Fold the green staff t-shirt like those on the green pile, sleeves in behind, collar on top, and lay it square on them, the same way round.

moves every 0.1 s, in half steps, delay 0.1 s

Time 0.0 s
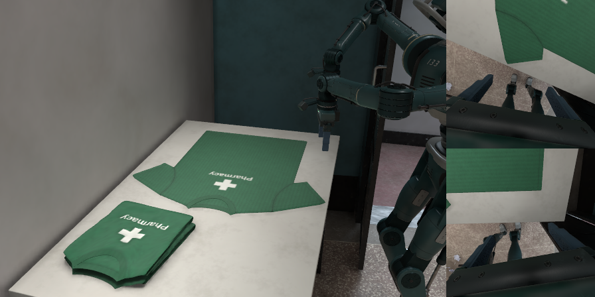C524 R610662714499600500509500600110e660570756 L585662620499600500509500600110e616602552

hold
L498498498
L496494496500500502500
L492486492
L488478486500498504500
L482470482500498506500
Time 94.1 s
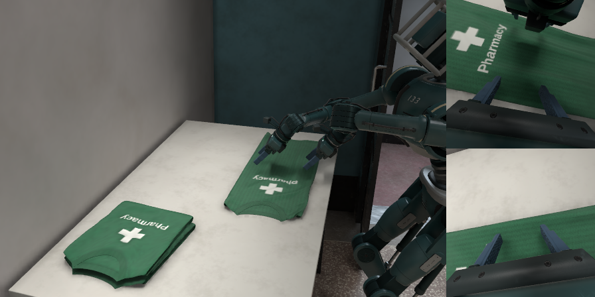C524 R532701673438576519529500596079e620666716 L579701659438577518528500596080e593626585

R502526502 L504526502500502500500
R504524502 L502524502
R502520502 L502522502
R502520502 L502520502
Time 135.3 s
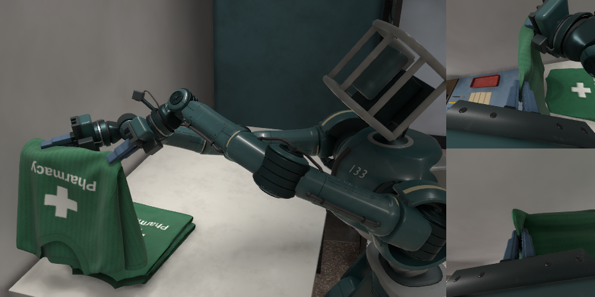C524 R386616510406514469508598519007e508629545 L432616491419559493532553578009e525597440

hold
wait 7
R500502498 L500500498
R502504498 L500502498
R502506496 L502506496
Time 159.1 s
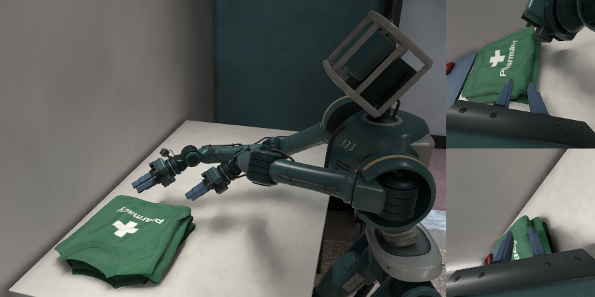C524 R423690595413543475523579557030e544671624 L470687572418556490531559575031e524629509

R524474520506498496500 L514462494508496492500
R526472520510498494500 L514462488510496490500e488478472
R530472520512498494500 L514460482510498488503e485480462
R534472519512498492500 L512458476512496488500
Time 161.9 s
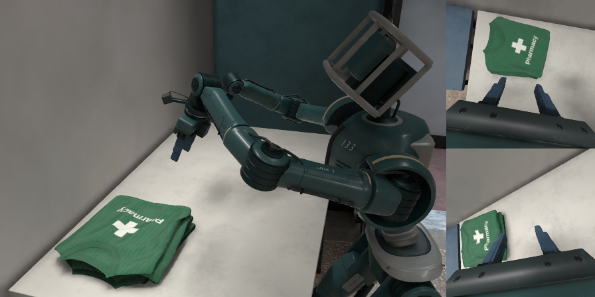C524 R473651626438579502537527589058e566644657 L467632534464592514538501593060e520606464

R504498504 L498496498
L500498500502500500500
L500500500
L500500500500500500500
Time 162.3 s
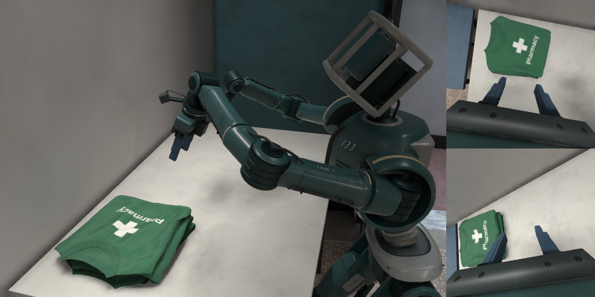C524 R474650627439579502537526589058e566644657 L467631534465593515538500593060e520606464

hold
hold
L502502504504500498500
L504506510510498496500
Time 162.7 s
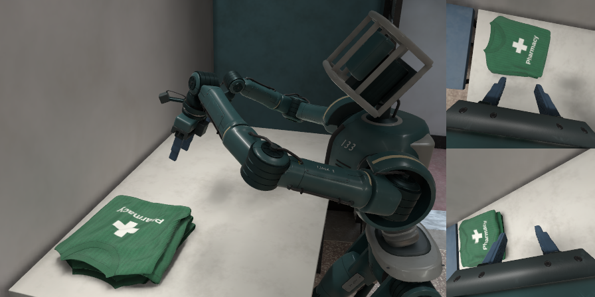C524 R474650627439579502537526589058e566644657 L467631534465593514538500593060e520606464

L506512518516494494500e500506488
L512514524524492492500e500504484
L516514530530488488500e500508480
L521516536536486483500e500512476
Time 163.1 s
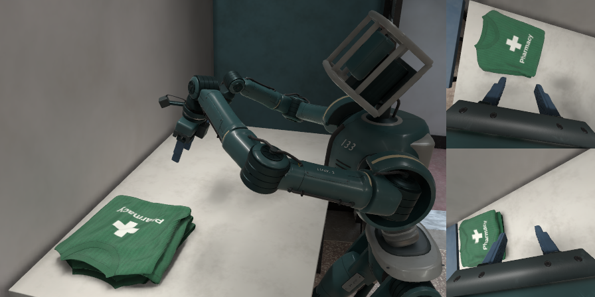C524 R474651627439579502537526589058e566644657 L469633538468592524534487593060e520607462

L527514542542482477500e500514474
L531510544548478469500e502516468
L535506545553474463500e505516464
L539498545557470455500e505522462
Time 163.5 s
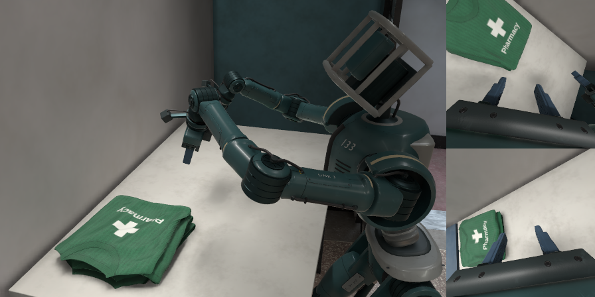C524 R474650627439579502537526589058e566643657 L474636547479585549516454587060e520610456

L541490541559466447500e507524458
L537482535561464439500e509520458
L530474526561460431500e511526456
L520470516561456423500e513526456
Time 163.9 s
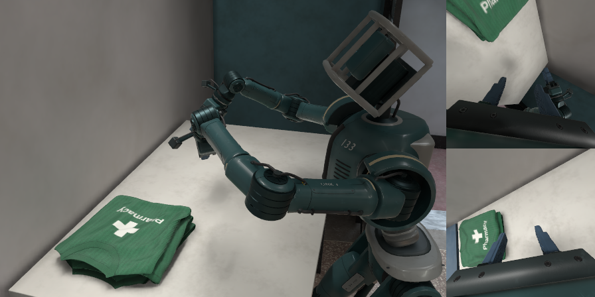C524 R474650627439579502537526589058e566643657 L484634556492557582465422551060e522616445

L508468504559456415500e517522454
L494468490559454409500e519524454
L480474478559452407500e521526454
L469484464557450405500
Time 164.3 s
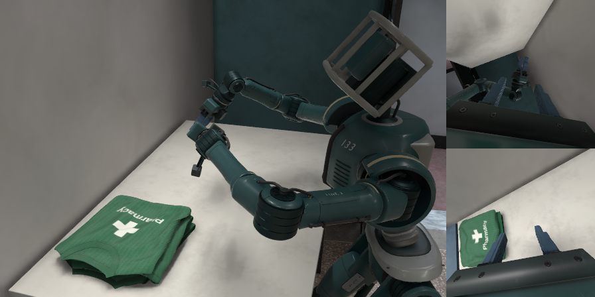C524 R474650627439579502537526589058e566644657 L484627556486521597411454497060e526621435

L459498449555450403500
L451516437555450405500
L449532427553450407500
L453548419549448413500e527520464
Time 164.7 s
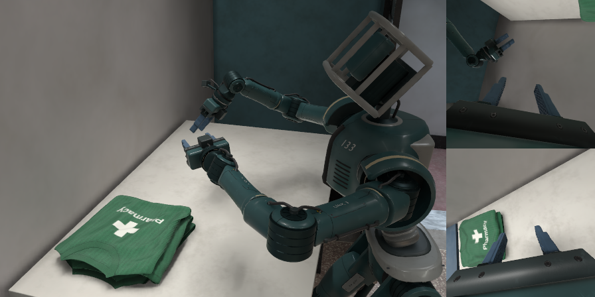C524 R474650627439579502537526589058e566644657 L475628544456500590415533458060e532627426

Re504494502 L459560415545448419500e527512466
Re502498502 L469570414543450425500e526512470
L479578414539450431500e524512472
L489576418533452438500e522510476
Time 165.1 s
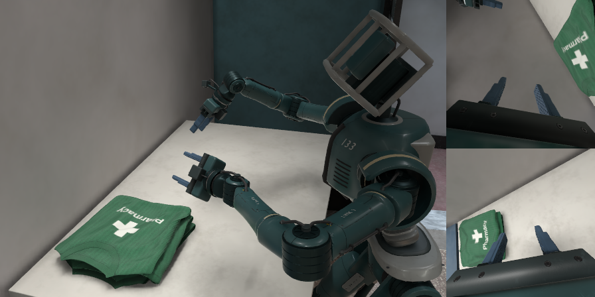C524 R474651626439579502537526589058e566643657 L468640527430506571463582456060e536629420

L501574424527456446500e520508480
L507570432523460454500e518508482
L511560442519466462500e516504484
L513548452514472470500e512502490
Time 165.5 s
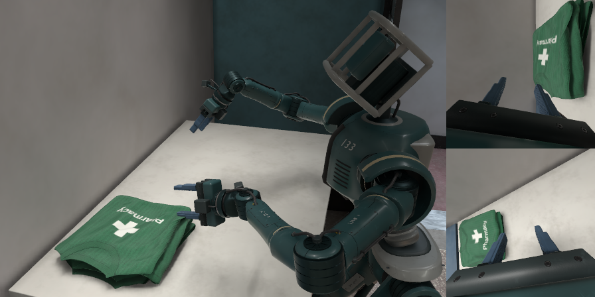C524 R474651627439579502537526589058e566643657 L468658509415528546518595475060e542631415

L513536464508478478500
L508526476504486486500
L504512488502494494500
L502504496502498498500
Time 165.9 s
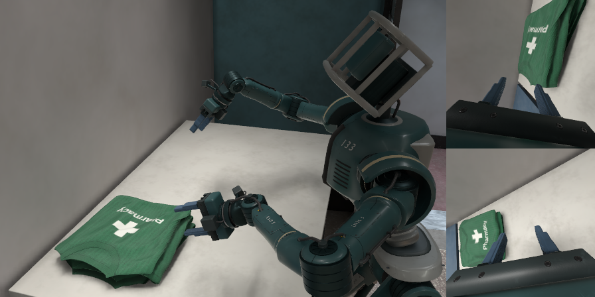C524 R474650627439579502537526589058e566643657 L470665502414537536534593485060e544632413

L500500500
hold
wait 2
L498502500
L498504502500500500505
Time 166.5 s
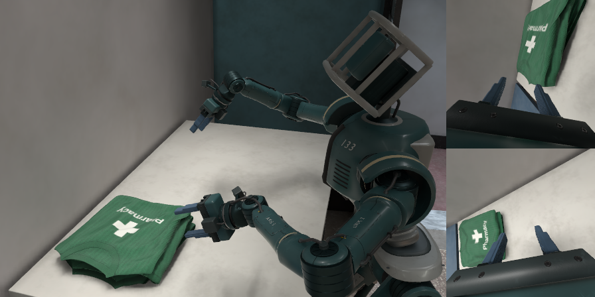C524 R474650627439579502537526589058e566643657 L470666501414537535535593486060e544632413

L496508502
L494512502500500500505
L490516504
L490518506500500500506
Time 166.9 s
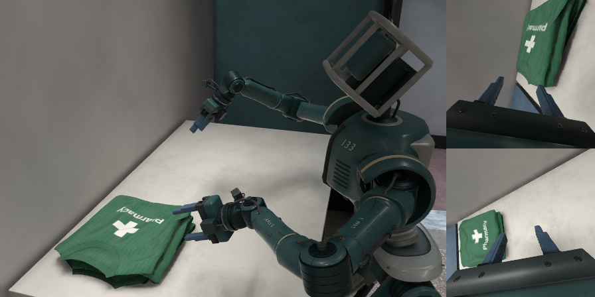C524 R474650627439579502537526589058e566643657 L469668502414537535535593486070e543634414

L490520506
L486522506500500500506
L486524506
L486526506500500500507
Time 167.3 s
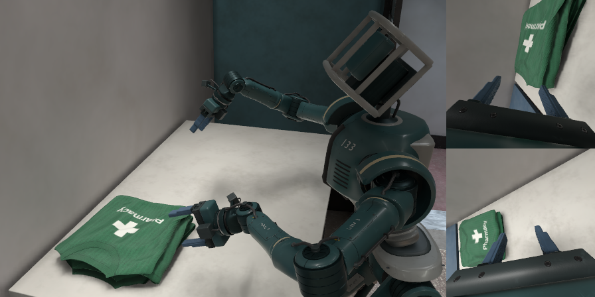C524 R474650627439579502537526589058e566643657 L467672503414537535535593486082e541636416

L486526506
L484526506500500500507
L484526508
L486526506500500500505e488510516
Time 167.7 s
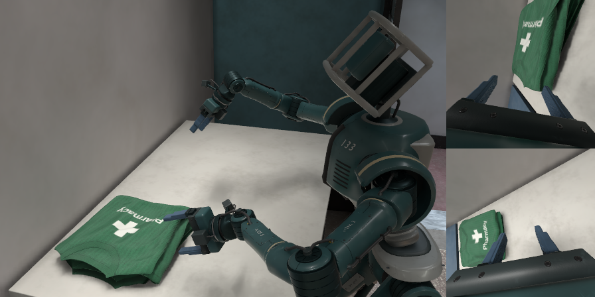C524 R474650627439579502537526589058e566643657 L463677504414537535535593486096e539639418

L486524506e490508512
L488522506500500500505e490510514
L488522506
L488518504500500500503
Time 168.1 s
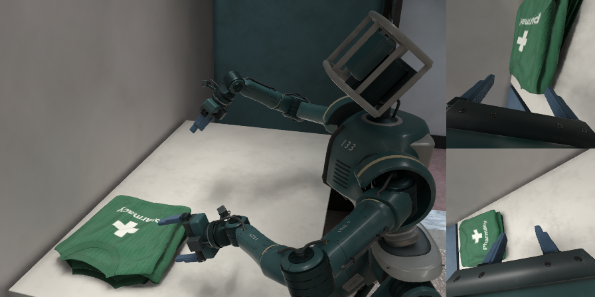C524 R474650627439579502537526589058e566643657 L460684506414537535535593486106e536642422

L490514502
L494512502
L496510504
L496506502
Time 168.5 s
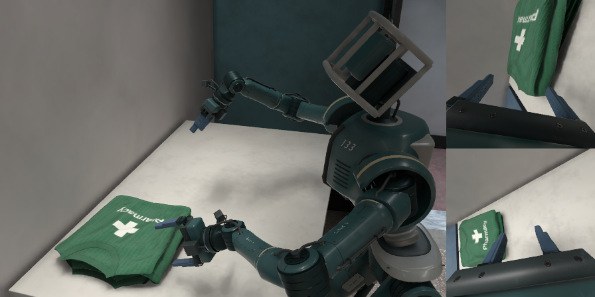C524 R474650627439579502537526589058e566643657 L458687507414538535535593486109e535644423

hold
L500500500
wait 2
L498502500
L494502502
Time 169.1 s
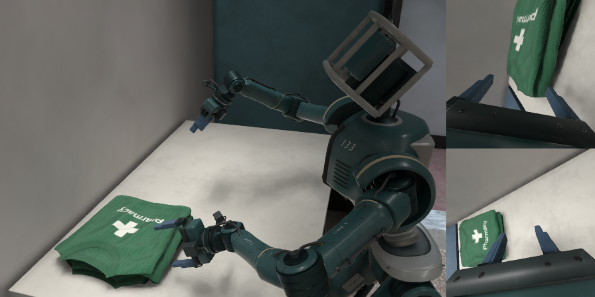C524 R474650627439579502537526589058e566643657 L457687507414537535535593486109e535644423

L488504504
L484506504
L482508504
L480508506
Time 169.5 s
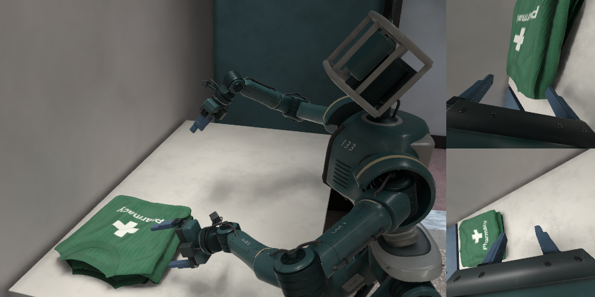C524 R474650627439579502537526589058e566643657 L454689508414537535535593486109e534645425

L478506508
L478502508
L480500506
L482500504
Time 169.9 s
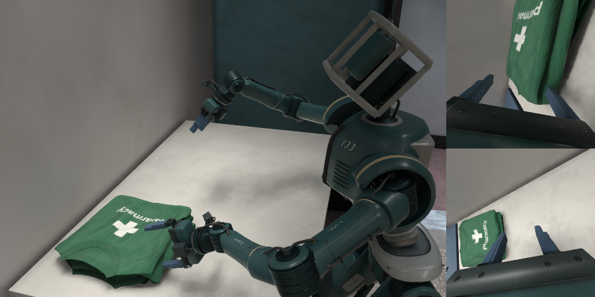C524 R474650627439579502537526589058e566643657 L450689509414538535535593486109e532645428

L486502504
L492500504
L496500502
hold
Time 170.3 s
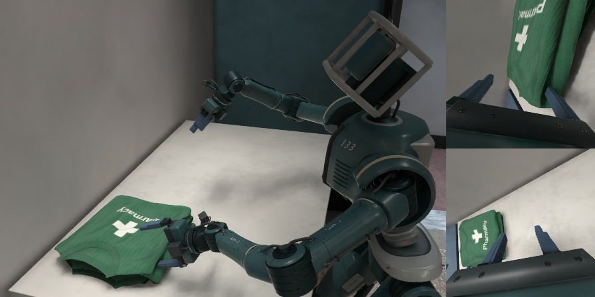C524 R474650627439579502537526589058e566643657 L447689510414538535535593486109e531645429

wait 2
L498500500
L494500502
L490500504
L488500506
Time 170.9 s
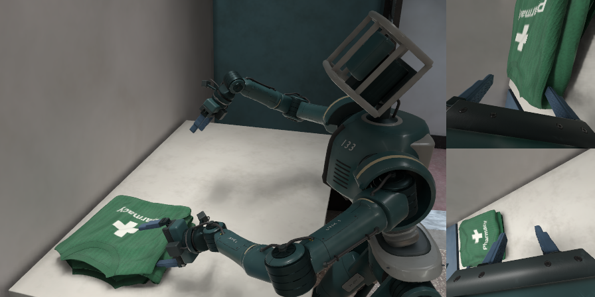C524 R474650627439579502537526589058e566643657 L446690510414538535535593486109e530645430

L486500506
L484500506
L484500506
L486500508
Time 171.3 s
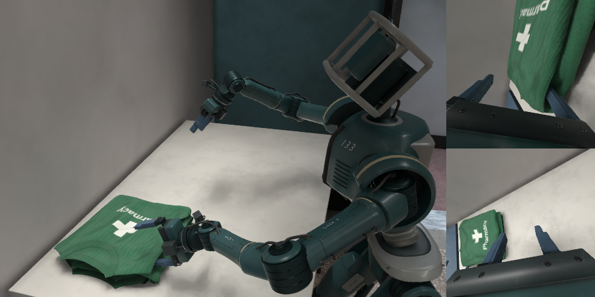C524 R474650627439579502537526589058e566643657 L443690511414538535535593486109e529645432

L488500506
L492500504
hold
hold
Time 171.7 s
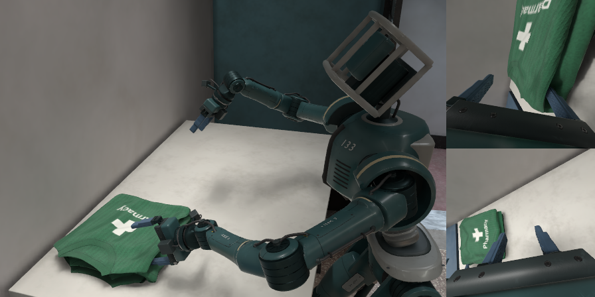C524 R474650626439579502537526589058e566643657 L441690512414538535535593486109e528645434

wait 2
L498498500
L498496500
L500494500
L500492500
L496494500
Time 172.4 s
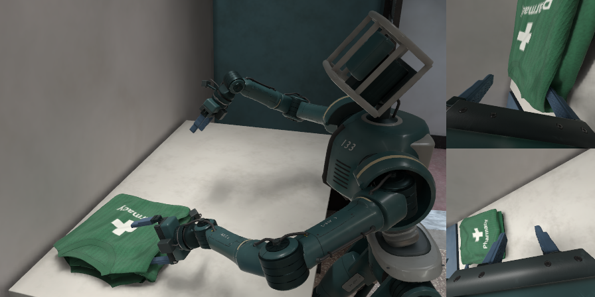C524 R474650627439579502537526589058e566643657 L441689512414538535535593486109e528645434

L494496502
L490498504
L488500506e492492512
L490500506
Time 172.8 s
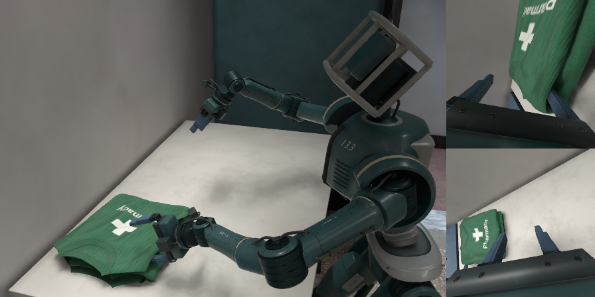C524 R474650627439579502537526589058e566643657 L440688513414538535535593486109e527644435

L492500504
hold
L498500500
hold
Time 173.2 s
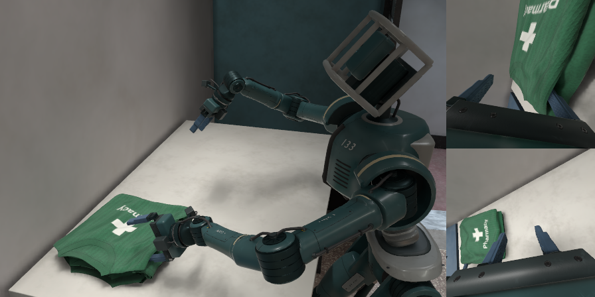C524 R474650627439579502537526589058e566643657 L438688513414538535535593486109e526643436

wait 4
L498500502
L496500502
L492500504
L490500504
L490500504
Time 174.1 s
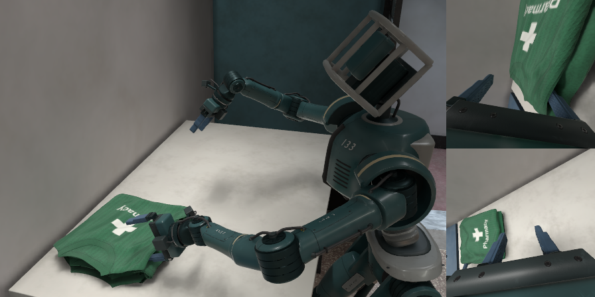C524 R474650627439579502537526589058e566643657 L437688514414538535535593486109e525643438

L490500504
L488500504
L490500504
L494500504
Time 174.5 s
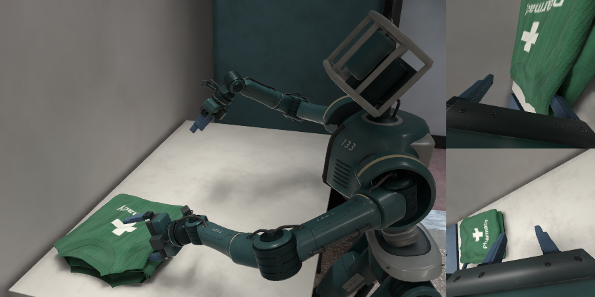C524 R474650627439579502537526589058e566643657 L434688515414538535535593486109e524643439

L494500502
hold
hold
hold
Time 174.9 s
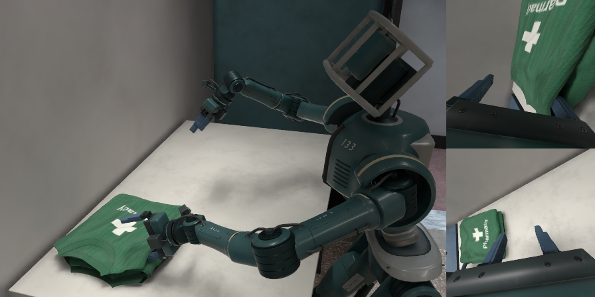C524 R474650627439579502537526589058e566643657 L434688515414538535535593486109e524643440

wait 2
L496500502
L494500502
L492500504
L490500504
L490500506
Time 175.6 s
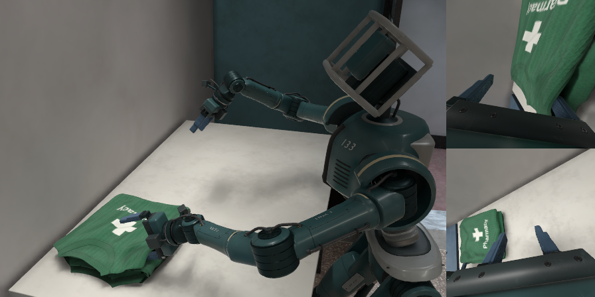C524 R474650627439579502537526589058e566643657 L432688516414538535535593486109e524643441

L492502506
L492500504
L492500502
hold
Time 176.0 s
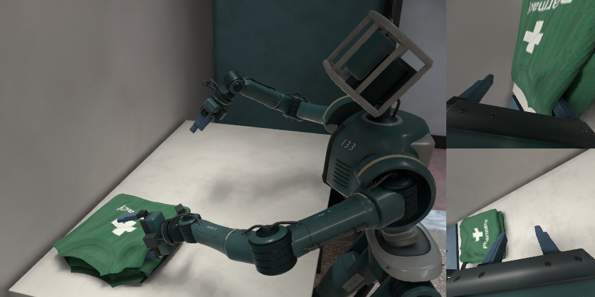C524 R474650627439579502537526589058e566643657 L431688517414538535535593486109e523643443

hold
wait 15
L498498500
L500496500
L502494500
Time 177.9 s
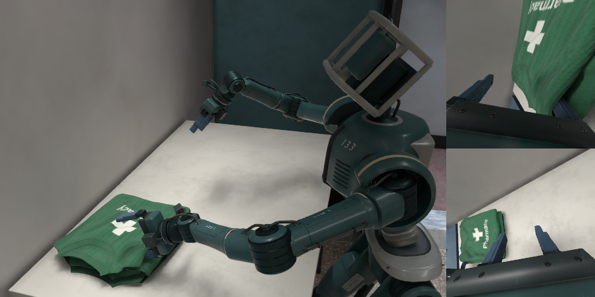C524 R474650627439579502537526589058e566643657 L430687517414538535535593486109e523643443

L504492498
L508492496
L512494494
L514494494
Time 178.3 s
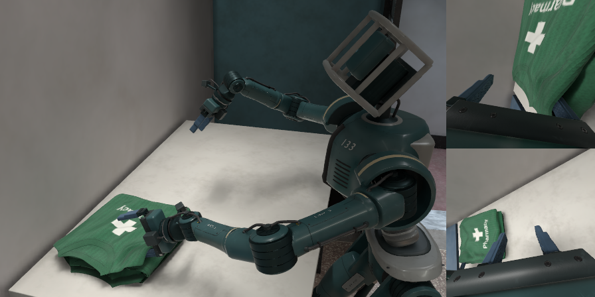C524 R474650627439579502537526589058e566643657 L432686516414538535535593486109e523642442

L518496494
L518498492
L518500490
L518500492
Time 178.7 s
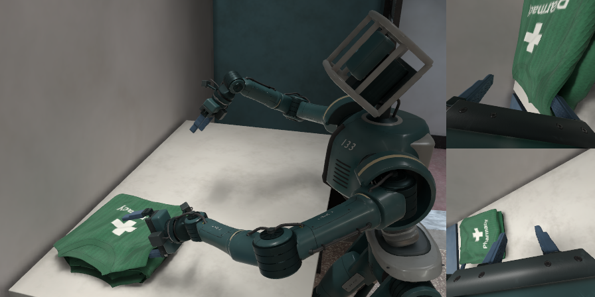C524 R474650627439579502537526589058e566643657 L436685514414538535535593486109e525642437

L516502494
L512502496
L512500496
L508500496
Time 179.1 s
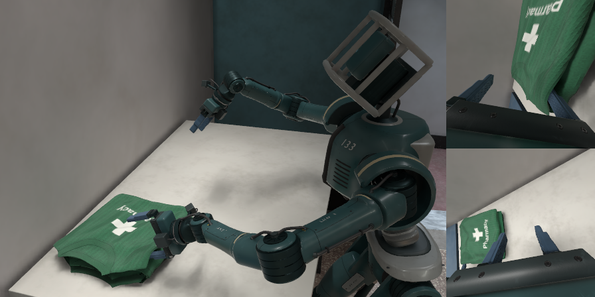C524 R474650627439579502537526589058e566643657 L439685513414538535535593486109e527642435

L506500496
hold
hold
hold
R500500500500498500503 L502502500
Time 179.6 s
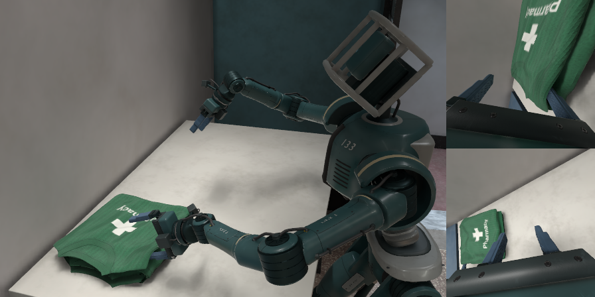C524 R474650627439579502537526589058e566643657 L440685513414538535535593486109e527642434

R500500500500498500504 L506500498
R500500500 L512500496
L516500494
L520502490
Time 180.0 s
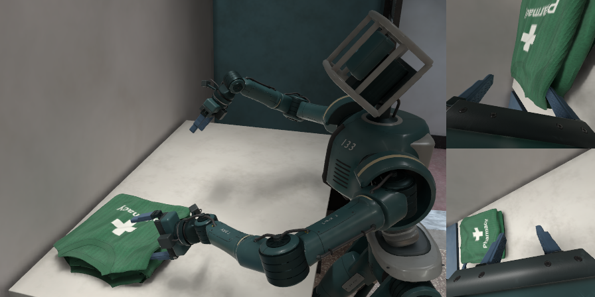C524 R474650627439579502536526589062e566643657 L442685512414538535535593486109e528642433

R500500500500500500505 L524500488
L528500488
R500500500500500500504 L530500488e512494480
L532502486
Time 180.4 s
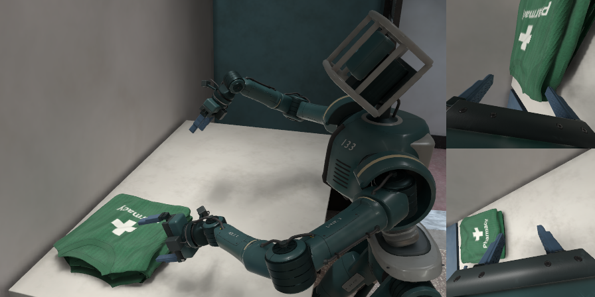C524 R474650626439579502536526589071e566643657 L447685510414538535535593486109e530643429

R500500500502500500504 L532498486
L534492485498500496500
R500500500500500500505 L536482485496500492500
R500500500 L538476485494500490500
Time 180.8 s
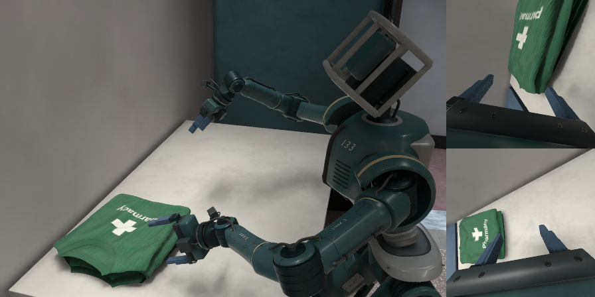C524 R474650626439579502536526590080e566643657 L456683506415540535537591485109e535639423

R500500500500500500505 L540474483494500488500
L540468483494500488500
R500500500500500500504 L538466483494500486500
L530462486494500486500
